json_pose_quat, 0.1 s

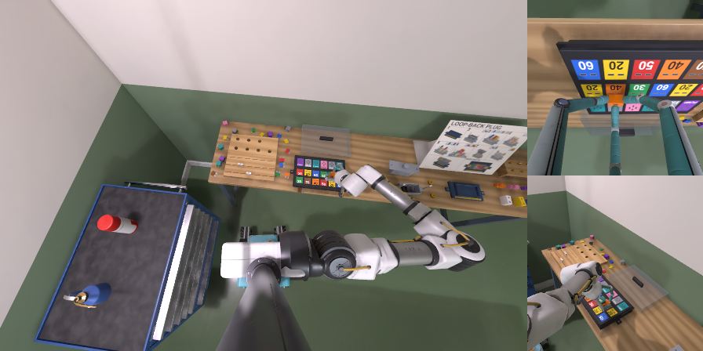R 447 -409 61, 56 -6 -83, 52 80 29, 19, tips 0 -20 199, 17 13 199, -6 3 195. Base. Camera 32 -12 1089, 36 0 -93, -1 -100 -1
{"arm": {"position": [0.447, -0.409, 0.061], "rotation": [0.284, 0.306, 0.906, 0.065], "gripper": 0.019, "thumb": [0.000, -0.020, 0.199], "index": [0.017, 0.013, 0.199], "middle": [-0.006, 0.003, 0.195]}, "base": [0.000, 0.000, 0.000]}

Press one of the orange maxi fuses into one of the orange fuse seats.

{"arm": {"position": [0.446, -0.409, 0.059], "rotation": [0.283, 0.308, 0.906, 0.065], "gripper": 0.004, "thumb": [0.000, -0.016, 0.198], "index": [0.013, 0.008, 0.197], "middle": [-0.004, 0.003, 0.195]}}
